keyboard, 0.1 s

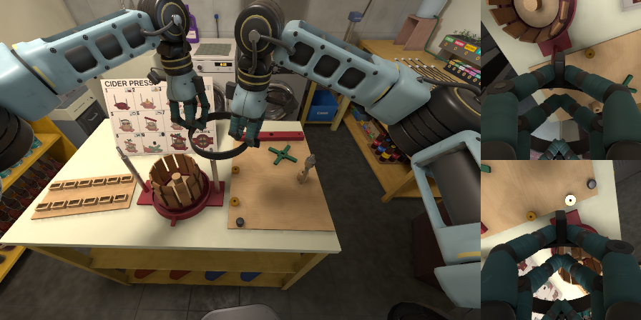R 13 293 341, -8 100 3, -38 -1 -93, 3, tips 19 -9 129, 19 10 130, -19 5 130, -19 -4 130. L -116 293 394, 8 100 -3, 37 0 93, 3, tips 18 8 129, 19 -11 130, -19 -5 130, -19 4 130. Base. Head -6 48. Camera 1426, 0 74 67, 100 0 0

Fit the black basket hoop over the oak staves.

R> a20 r2 w6 q3 x3 L> a22 r2 s1 q3 x3
